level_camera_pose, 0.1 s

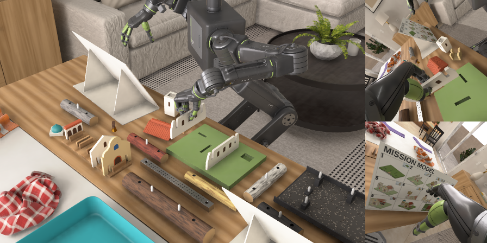R -190 778 1711, -1 100 1, -96 -1 -28, 96, tips 15 -12 123, 21 106 124, 4 106 125, -13 107 122, -28 104 102. L 18 865 1275, -5 100 0, 72 3 -69, 3, tips 15 -35 124, 24 -53 126, 6 -53 125, -10 -43 55, -22 -41 51. Base. Camera 1789, 0 57 82, 100 0 0
R452694678499600501404499472096t500500500i500500500m500500500r500500500l500500500 L504716569495600500572503431003t500500500i500500500m500500500r500500500l500500500 B500500500

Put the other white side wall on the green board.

L515723569495600500572503431000t501488496i498506497m499506496l501501500
